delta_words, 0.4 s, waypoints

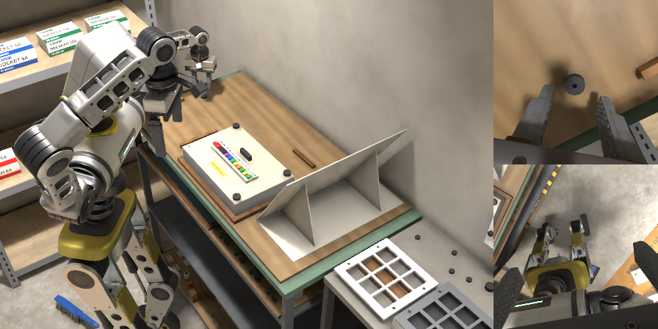R -185 748 969, 0 100 0, -19 0 -98, 110. L -201 1210 1861, 0 100 0, -98 0 21, 42. Base. Camera 1281, -2 66 76, 100 3 0

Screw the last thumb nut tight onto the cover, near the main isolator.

L right 2 down 44 away 1 tipaway 1 cw 4 B500500500
